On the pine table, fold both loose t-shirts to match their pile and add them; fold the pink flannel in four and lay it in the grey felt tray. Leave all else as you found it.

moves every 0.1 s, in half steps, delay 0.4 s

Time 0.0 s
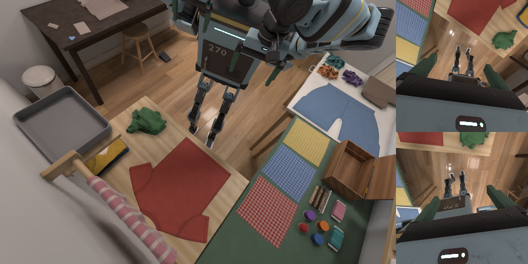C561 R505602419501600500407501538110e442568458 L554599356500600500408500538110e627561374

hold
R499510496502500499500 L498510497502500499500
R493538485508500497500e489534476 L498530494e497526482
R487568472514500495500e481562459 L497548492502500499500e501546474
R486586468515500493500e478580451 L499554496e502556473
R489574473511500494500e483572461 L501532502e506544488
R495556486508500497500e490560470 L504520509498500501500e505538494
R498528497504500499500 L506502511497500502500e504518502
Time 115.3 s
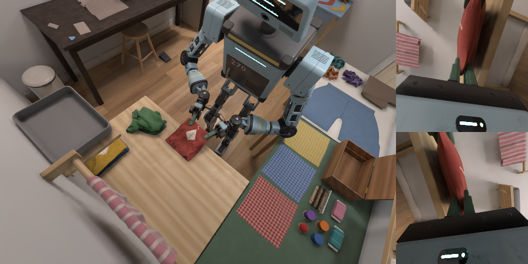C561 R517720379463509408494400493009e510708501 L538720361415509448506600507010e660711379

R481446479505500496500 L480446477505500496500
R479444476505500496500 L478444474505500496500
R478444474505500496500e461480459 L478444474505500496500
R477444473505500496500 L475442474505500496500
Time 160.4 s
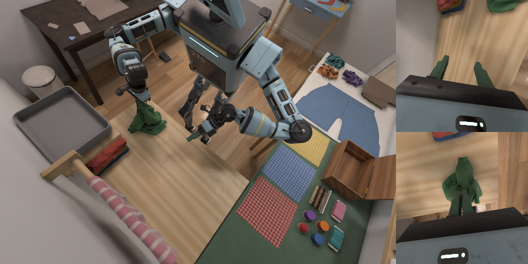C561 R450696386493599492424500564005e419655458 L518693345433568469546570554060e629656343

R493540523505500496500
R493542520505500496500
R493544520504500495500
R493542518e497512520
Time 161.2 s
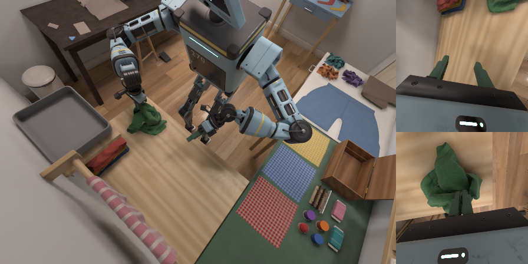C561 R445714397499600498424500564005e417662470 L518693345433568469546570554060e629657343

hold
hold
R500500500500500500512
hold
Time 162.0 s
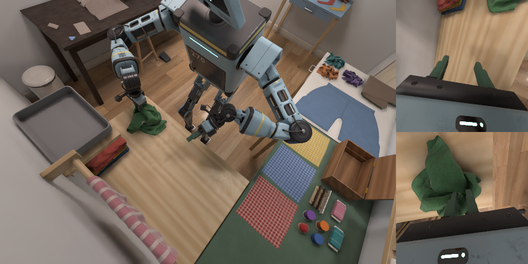C561 R444718399500600500423500564025e417664472 L518693345433568469546570554060e629657343

hold
hold
R500500500500500500512
hold
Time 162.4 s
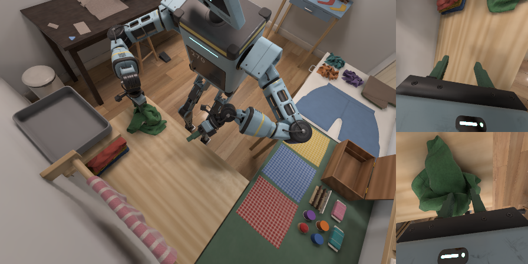C561 R444718399500600500423500564038e417664472 L518693345433568469546570554060e629657343

hold
hold
R500498500498502501500
R502488496498504501500
R502478493498508501495
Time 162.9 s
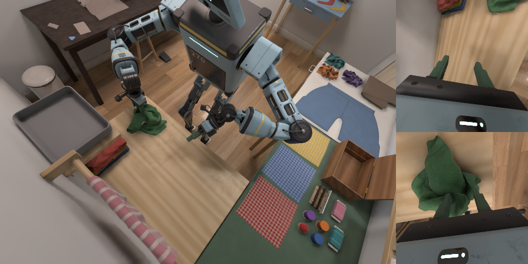C561 R444718399500600500423500564050e417664472 L518693345433568469546570554060e629657343

R506462488498512501500
R508450484498518501500
R510444477497520502497
R512448476497522502495
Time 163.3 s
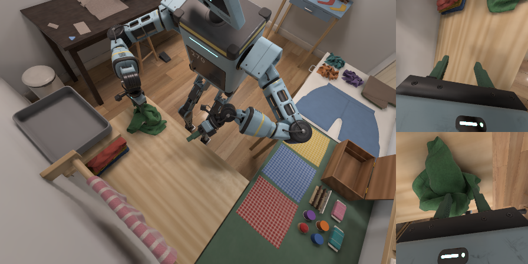C561 R445717399500600499425500566050e417663471 L518693345433568469546570554060e629657343

R513458475497520502500
R514470472497520502500
R517488467498518501500
R518500461499516498496e515496461
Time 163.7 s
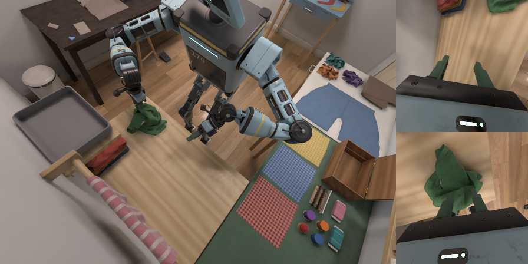C561 R447706395498600498434501575040e418660466 L518693345433568469546570554060e629657343

R523510455499514498500
R527514449500512500500
R530516447500512500500
R527514449497512500496
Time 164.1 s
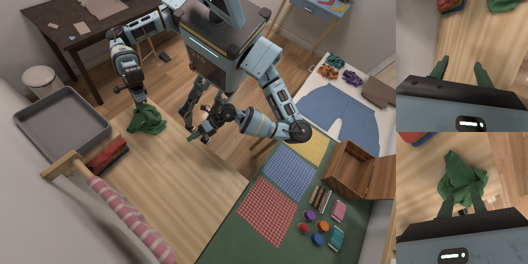C561 R450701388497600496446501584036e420659458 L518693345433568469546570554060e629657343

R521512459497510500500
R517510469500506500500
R509506483
hold
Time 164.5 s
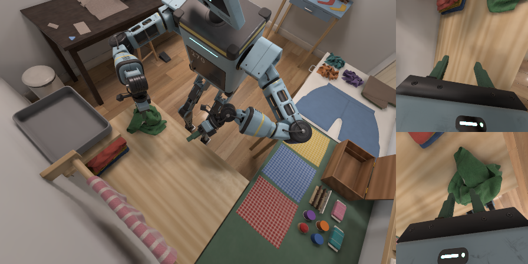C561 R456704377497600497454502589032e427660448 L518693345433568469546570554060e629657343

R500500500
hold
R500502500500502500500
R500508500500512500500
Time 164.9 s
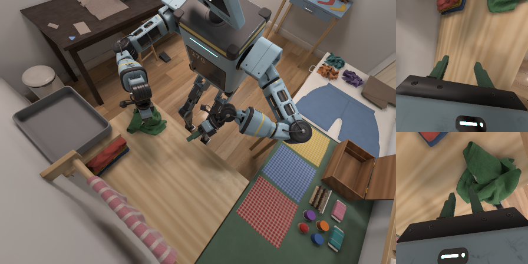C561 R459706372497600497458502591032e430660444 L518693345433568469546570554060e629657343

R502514499500524497497
R502518496500532497500
R502522496500536497500
R502522496500538497500e508510497
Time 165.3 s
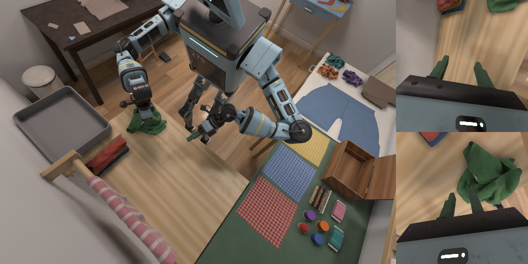C561 R459707372496600496461502592032e430661444 L518693345433568469546570554060e629657343

R502524496502538496500
R502524496503536498500
R502526496502536499497
R502528496500536497500
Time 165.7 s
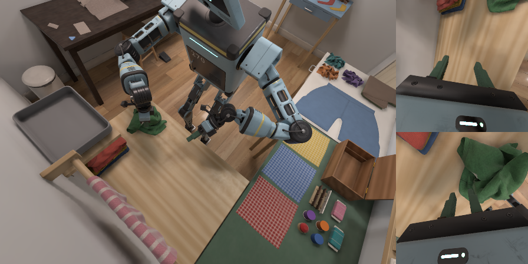C561 R459711371498600498486502599029e432664444 L518693345433568469546570554060e629657343

R502532499500534497495
R502532499502526499500
R502532499500518500500
R502534499
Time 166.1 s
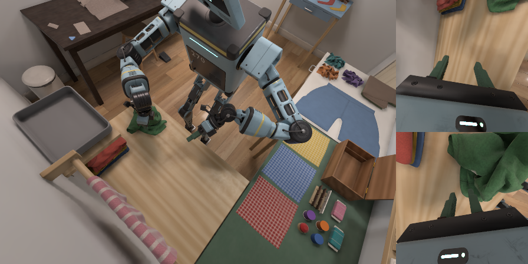C561 R460717370499600500514500599026e435668443 L518693345433568469546570554060e629657343

R501536502
R501534504500500500500
R501534504
R501532504
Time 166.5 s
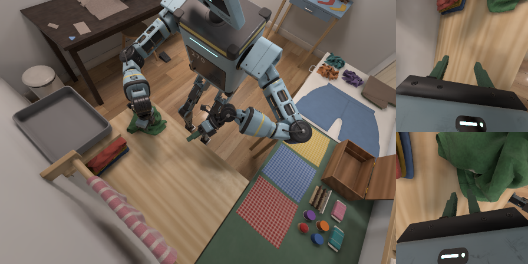C561 R460724370500600500528500596024e437672444 L518693345433568469546570554060e629657343

R501526502e502504503
R500520500
R498518501
R501516502
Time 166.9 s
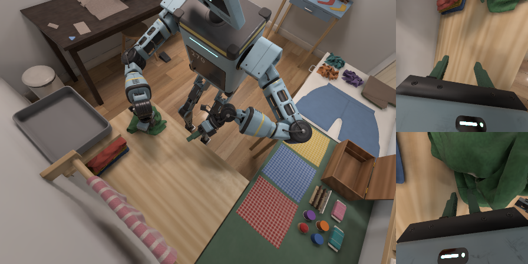C561 R460731371500600500528500596024e438675445 L518693345433568469546570554060e629657343

R500512500
R500510500
R500508500
R500506500
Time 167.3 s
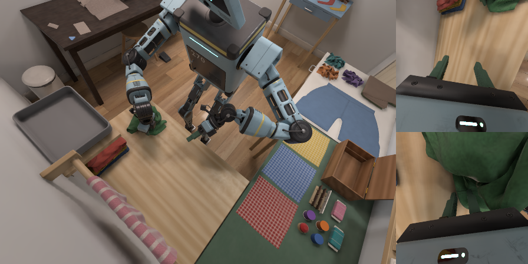C561 R460735371500600500528500596024e439676445 L518693345433568469546570554060e629656343

hold
hold
R501506502500500500496
R502506503500500500492
R502506503
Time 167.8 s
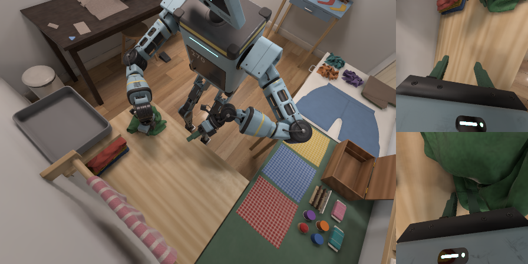C561 R460736371500600500528500596024e439676445 L518693345433568469546570554060e629656343

R501506504499500498496
R502506506
R502506506500502500497
R502506506
R502506506500500500497
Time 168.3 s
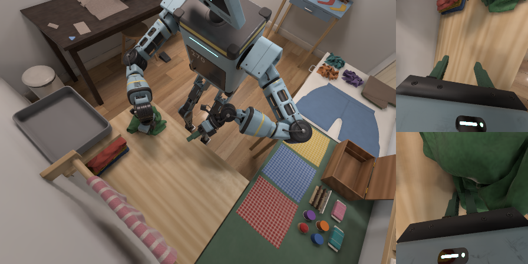C561 R461736372500600500528500596012e439676445 L518693345433568469546570554060e629656343

R500506507
hold
R501506504
hold
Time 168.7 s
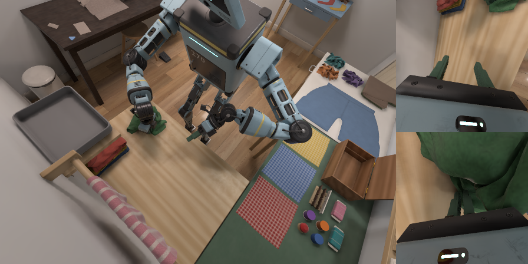C561 R461736373500600500528500596004e438677446 L518693345433568469546570554060e629656343

hold
hold
hold
hold
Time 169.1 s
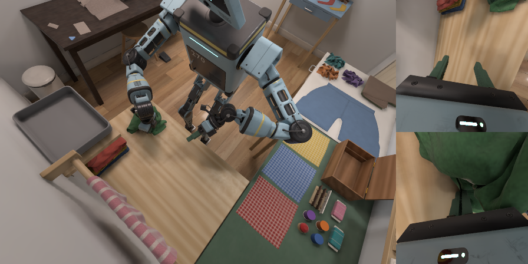C561 R461736373500600500528500596003e438677447 L518693345433568469546570554060e629656343

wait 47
R503496500
R506484498
R510470493
R510460490
R510454490
R510452493
R506448495e492476489
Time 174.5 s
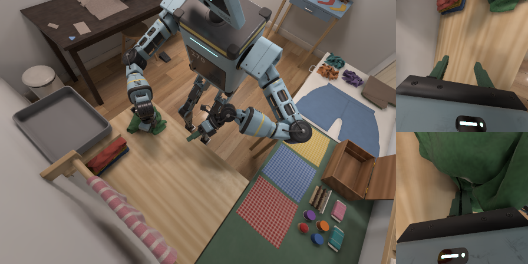C561 R462734373500600500528500596003e438676446 L518693345433568469546570554060e629657343

R505446496e490472490
R503440498498496501500
R503432500497494502500
R501424504496490505500
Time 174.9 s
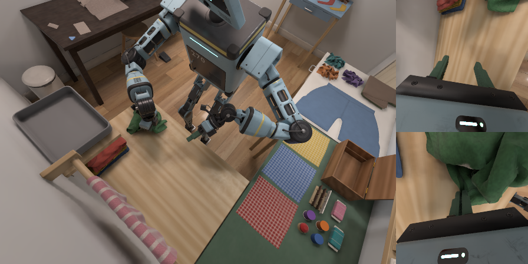C561 R464724371500600500528500596003e437672443 L518693345433568469546570554060e629657343

R502416503495484506500e478448491
R504410505493480508500e472428493
R505410506493480510500e472416496
R505416506493480510500e478420497
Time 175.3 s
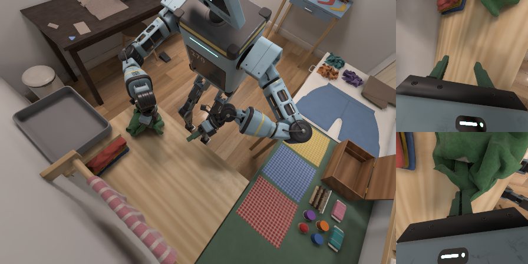C561 R465710371499600498525502597003e435666442 L518693345433568469546570554060e629656343

R504426505493482508500e482426499
R502438503495486506500e487442500
R502452503496488505500e494464499
R501476502e498486501
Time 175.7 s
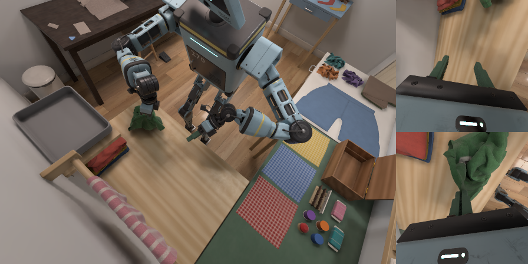C561 R465691372492599492511509599003e429649441 L518693345433568469546570554060e629656343

R500490500498498501500
hold
hold
hold
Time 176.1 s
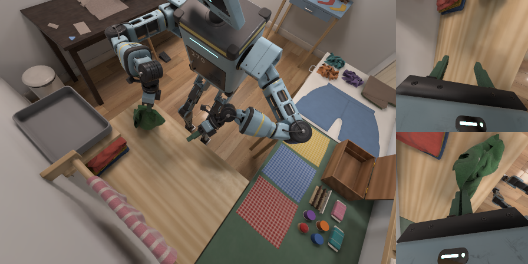C561 R466679373489599487500513599003e428641441 L518693345433568469546570554060e629657343

hold
hold
hold
hold
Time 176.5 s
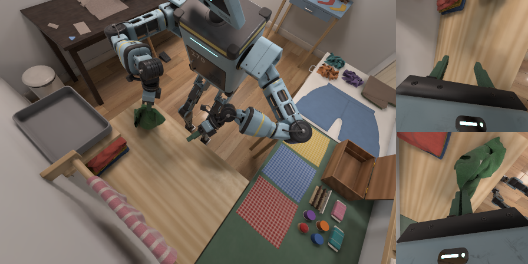C561 R466678373489598487500513599003e427640441 L518693345433568469546570554060e629656343

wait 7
R500482500500496503500e497476500
R501464502498492504500e496452501
R501446502498488507500e498448501
R502436503497484510500e501440502
R504426502497482510500e502428503
R501420502497480510500e505430504
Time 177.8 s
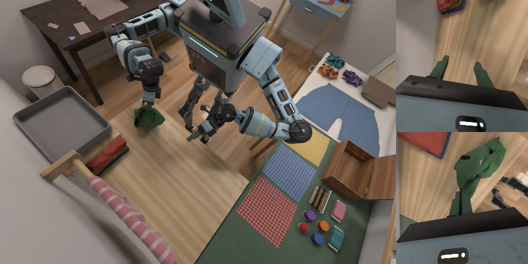C561 R466676373488598486498514599003e427636441 L518694345433568469546570554060e629657343

R502412503497478512500e510420507
R502410503495478514500e510424513
R502410503497480512500e513432510
R502412503497480512500e515430516
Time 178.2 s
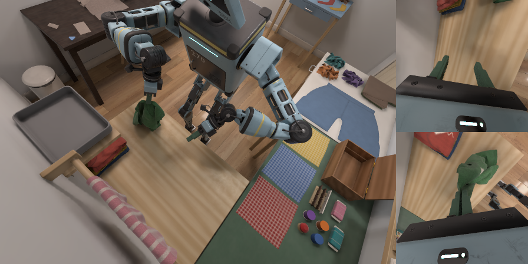C561 R466662373483597482485515598003e428622441 L518694345433568469546570554060e629657343

R502414503497480512500e516430521
R502416503496480511500
R501428502497482510500e515456513
R501436502497484510500e519448518
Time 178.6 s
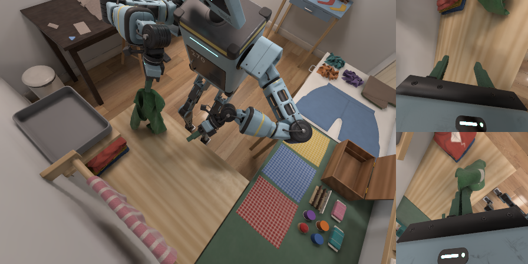C561 R467642374478595477468516593003e430606444 L518694345433568469546570554060e629657343

R501448502498488507500e515458516
R501458502496492505500e510474510
R500478500498496504500e505488504
hold
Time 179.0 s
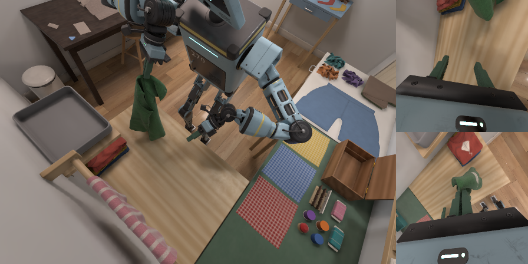C561 R467625374474592470454515587003e434594448 L518693345433568469546570554060e629657343

hold
hold
hold
R500498500
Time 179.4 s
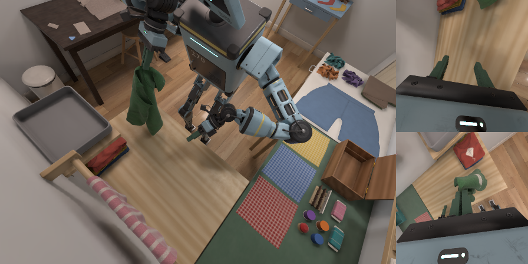C561 R468618375472591468449515585003e435591449 L518693345433568469546570554060e629656343

R501486502e498510491 L498486501498500501500e502528516
R504466505498498501500e498514481 L500466500497500502500e505526526
R505450504e504508479 L503452498e507496525
R504446502498500501500e513500480 L500446497e503472518
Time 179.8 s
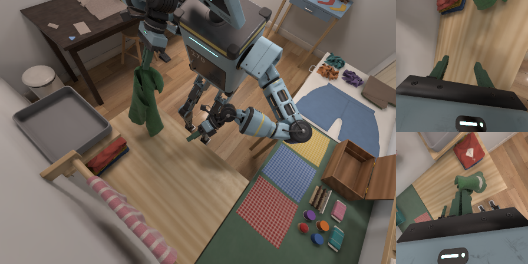C561 R468618375472591468449515585003e435591449 L518693345433568469546570554060e629656343

R500456500e515500483 L500456500e501468517
R496472495e516508488 L501472502e503472520
R492496493502500499500e510520487 L501494502502500499500e503488518
R494510495503500498500e504520489 L501510502503500498500
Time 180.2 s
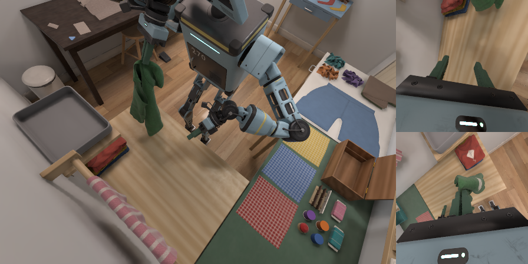C561 R468610375472590466448515584003e436592445 L518685345432566468545572553060e630657347

R498512497
hold
hold
hold
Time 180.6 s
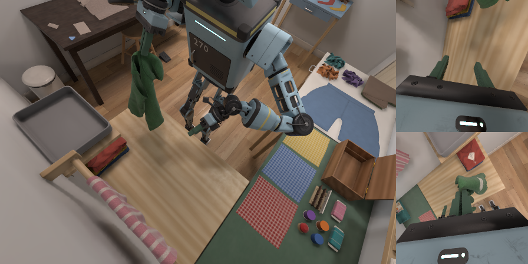C561 R468605375473591467448515584003e439595443 L518680345433567469546571553060e630654351

hold
B500501500
B500505500
B499510500
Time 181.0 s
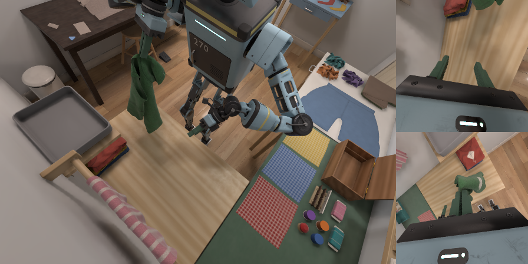C561 R468606375473591468448515584003e439595442 L518681345433567469546571554060e630654351

B498516500
B498522500
B498527500
B497531499
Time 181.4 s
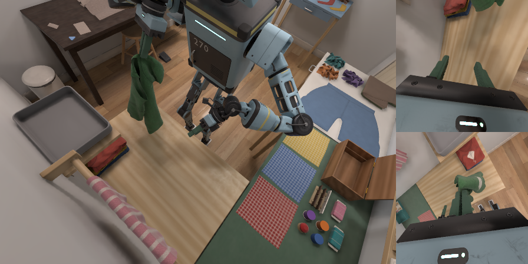C561 R468606374473591468448515584003e440595441 L519681344433567469546571554060e632654349

B497533499
B496535500
B496536500
B497536500
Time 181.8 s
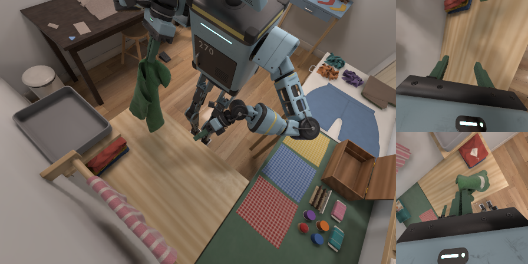C561 R477606368473591468448515584003e449595435 L527681339433567469546571554060e641654343

B497535499
B497532499
B497529500
B497525500
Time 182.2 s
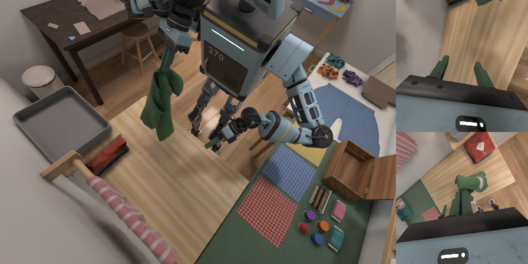C561 R489606360473591468448515584003e462595426 L540681330433567469546571554060e653654334

B498520500
B499514500
B499509500
hold
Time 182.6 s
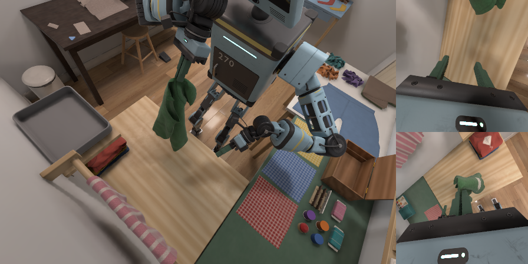C561 R500606352473591468448515584003e473595419 L551681322433567469546571554060e664654327

hold
hold
hold
hold
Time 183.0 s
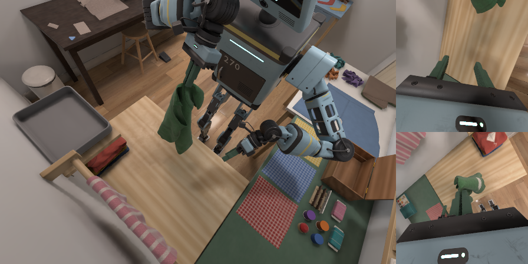C561 R505606348473591468449514585003e476595417 L555681319433567469546571554060e667654324

hold
hold
hold
hold
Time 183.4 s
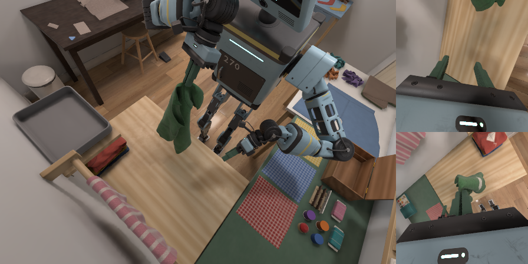C561 R505606349473591468449515584003e476595417 L555681319433567469546571554060e667654324

hold
hold
hold
hold
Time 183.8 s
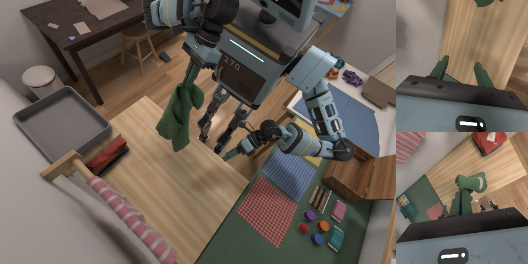C561 R505606349473591468449515584003e476595417 L555681319433567469546571554060e667654324

hold
hold
hold
hold
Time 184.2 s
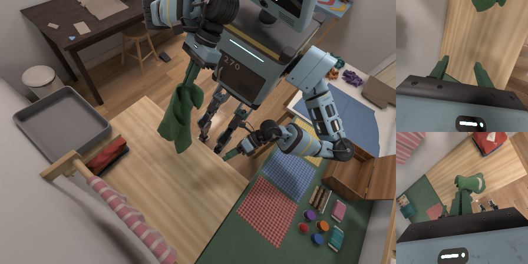C561 R505606349473591468449515584003e476595417 L555681319433567469546571554060e667654324

hold
hold
hold
hold
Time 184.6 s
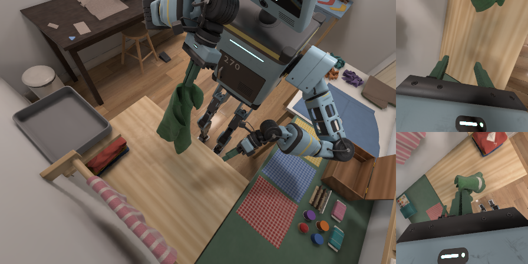C561 R505606349473591468449515584003e476595417 L555681319433567469546571554060e667654324

hold
hold
hold
hold
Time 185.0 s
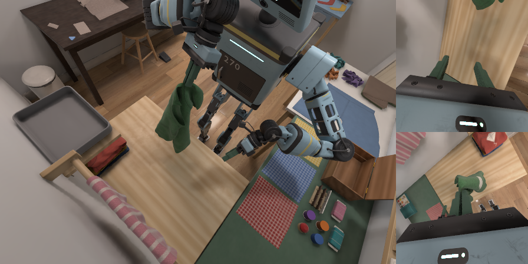C561 R505606349473591468449515584003e476595417 L555681319433567469546571554060e667654324

hold
hold
hold
hold
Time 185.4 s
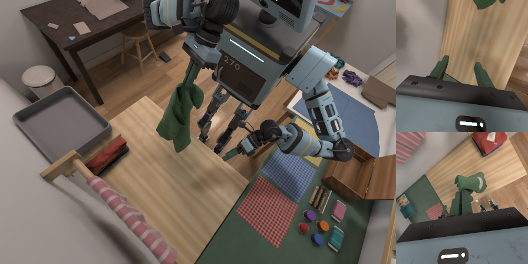C561 R505606349473591468449515584003e476595417 L555681319433567469546571554060e667654324

hold
hold
hold
hold
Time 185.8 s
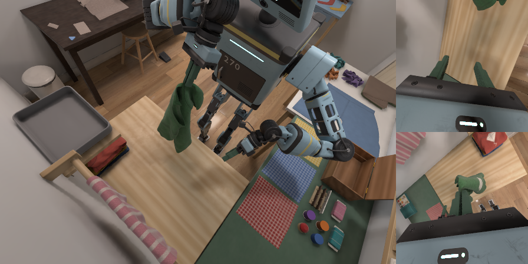C561 R505606349473591468449515584003e476595417 L555681319433567469546571554060e667654324

hold
hold
hold
hold
